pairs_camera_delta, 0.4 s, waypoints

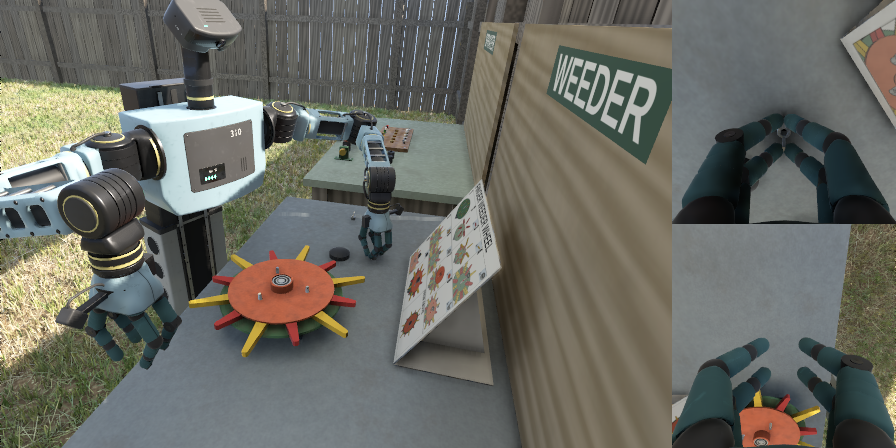R -276 173 562, -2 90 44, -97 -14 22, 30, tips 19 -23 131, 19 23 131, -19 23 131, -19 -23 131. L 110 79 1144, -3 89 46, 55 40 -73, 0, tips 19 7 131, 19 -8 131, -19 -8 131, -19 8 131. Base. Camera 619, 3 -89 -46

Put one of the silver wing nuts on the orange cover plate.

R: position x=+0 y=+0 z=+0 grip=-1 thumb thumb_x=+0 thumb_y=+0 thumb_z=+0 index index_x=+0 index_y=+0 index_z=+0 middle middle_x=+0 middle_y=-1 middle_z=+0 ring ring_x=+0 ring_y=+0 ring_z=+0 | L: position x=-26 y=-29 z=-39 rotation rx=-0.1 ry=+0.4 rz=+0.2 thumb thumb_x=+0 thumb_y=-20 thumb_z=-12 index index_x=+0 index_y=+30 index_z=-20 middle middle_x=+0 middle_y=+29 middle_z=-19 ring ring_x=+0 ring_y=-29 ring_z=-19 | base forward=+0 left=+0 turn_left=+0.0
